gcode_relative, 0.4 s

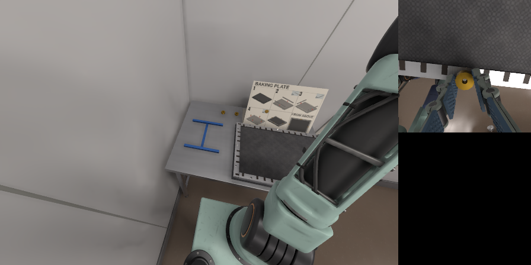R 270 -225 83, 1 0 -100, 37 -93 0, 27. Base. Head 12 52. Camera -6 151 715, 60 13 -79, 21 -98 0

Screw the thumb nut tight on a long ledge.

G91 G1 X1.2 Y-0.1 Z-0.2 A-0.1 B0.3 C-49.5 S0.2
